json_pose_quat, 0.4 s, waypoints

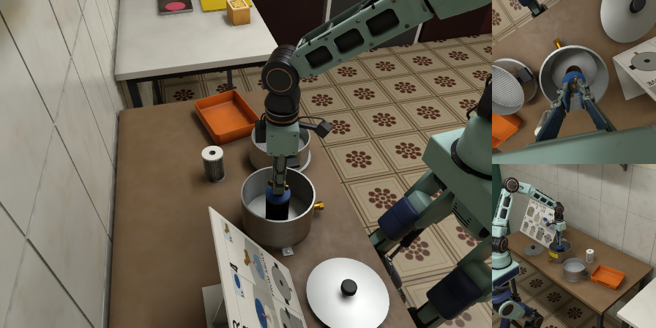R 482 -102 140, 1 0 -100, 29 96 0, 16. Camera 701 436 761, -19 -69 -70, -96 29 -3
{"arm": {"position": [0.482, -0.102, 0.140], "rotation": [0.003, 0.146, 0.989, 0.000], "gripper": 0.016}}

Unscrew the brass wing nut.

{"arm": {"position": [0.482, -0.103, 0.140], "rotation": [0.003, -0.073, 0.997, 0.000], "gripper": 0.008}}
